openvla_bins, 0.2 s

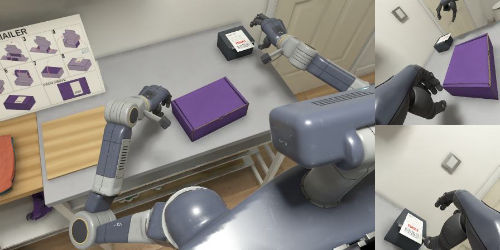R 257 -329 1094, -23 -8 97, -30 -94 -15, 67, tips 15 7 124, 24 88 125, 6 90 125, -10 40 66, -22 39 60. L -78 -53 968, 13 34 93, -41 87 -26, 20, tips 15 -29 125, 21 -64 125, 4 -65 125, -12 -65 122, -27 -67 109. Base. Camera 1715, -2 -56 -83

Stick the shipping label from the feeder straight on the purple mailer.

128 136 140 146 122 132 120 128 134 128 128 123 128 128 122 128 128 128 128 128 128 128 128 128 128 128 128 128 54 128 128 128 128 128 128 128 128 128 128 128 128 128 128 128 128 128 128
